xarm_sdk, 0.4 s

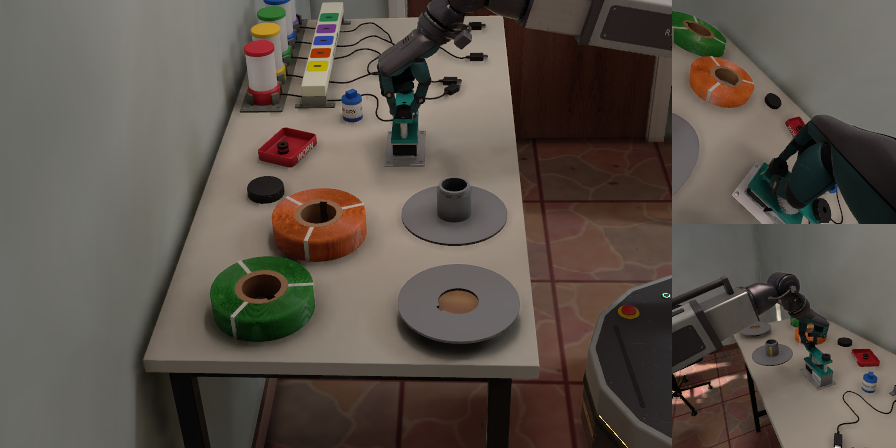R 697 54 112, -1 1 -100, 100 4 -1, 4, tips 13 29 122, 16 63 122, 6 33 80, -9 30 73, -16 31 63. Base. Camera 756 1606 954, 4 -82 -57, -100 0 -6
arm.set_servo_cartesian([697.3, 54.1, 111.6, -179.4, -0.7, 92.1])
arm.set_gripper_position(37)
arm.move_thumb(12.9, 29.2, 121.9)
arm.move_index(15.5, 63.4, 122.4)
arm.move_middle(6.3, 33.1, 79.8)
arm.move_ring(-8.7, 30.2, 72.6)
arm.move_little(-16.4, 31.1, 62.9)
base.move(0.0, 0.0, 0.0)

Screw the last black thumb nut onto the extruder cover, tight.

arm.set_servo_cartesian([696.9, 53.5, 111.9, -179.8, -0.2, 40.0])
arm.set_gripper_position(0)
arm.move_thumb(19.8, 54.3, 111.9)
arm.move_index(19.5, 39.7, 114.5)
arm.move_middle(6.6, 31.6, 73.5)
arm.move_ring(-8.6, 28.5, 66.4)
arm.move_little(-16.5, 30.1, 58.9)
base.move(0.1, 0.0, 0.0)
